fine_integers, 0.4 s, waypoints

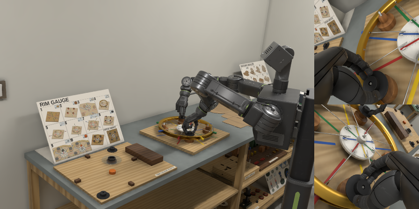R 598 -270 80, 1 -6 -100, -9 99 -6, 26, tips 13 19 104, 20 58 106, 5 59 105, -9 34 56, -18 33 50. L 471 -44 81, -5 -2 -100, -94 -34 5, 27, tips 13 -20 104, 20 -60 105, 5 -59 105, -8 -34 55, -18 -33 50. Base. Camera -43 1626 787, 38 -87 -31, -91 -41 7
59783,-27037,7982,-1390,31330,-912,2649,1282,1932,10449,2013,5773,10595,548,5908,10520,-875,3404,5557,-1782,3286,4977,47144,-4383,8093,25403,-17733,-527,2700,1294,-1965,10428,1966,-5956,10488,547,-5894,10515,-850,-3393,5514,-1787,-3327,4950,0,0,0

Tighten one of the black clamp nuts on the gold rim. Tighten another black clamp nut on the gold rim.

59848,-26998,8004,-1388,31331,-919,1828,1287,2528,10452,2000,5491,10531,549,5757,10518,-880,3409,5560,-1834,3262,5000,47059,-4345,8094,25405,-17733,-532,1667,1296,-2408,10429,1966,-5363,10489,549,-5417,10487,-856,-3433,5549,-1761,-3327,4956,-10,-13,-5
